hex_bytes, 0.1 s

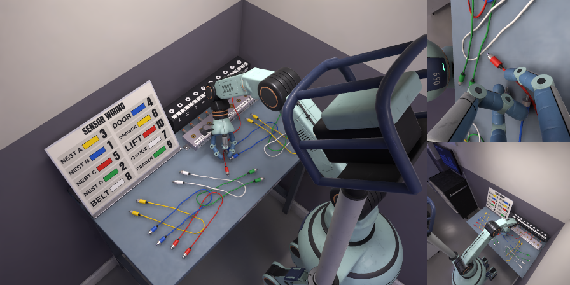R 51 1194 824, 13 76 -64, -14 65 75, 26, tips 0 28 102, 15 9 147, -15 8 146. Base. Camera 1240, 0 80 60, 100 0 0

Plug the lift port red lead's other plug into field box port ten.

800800800800800800D1A800800800800800800800800800800800800
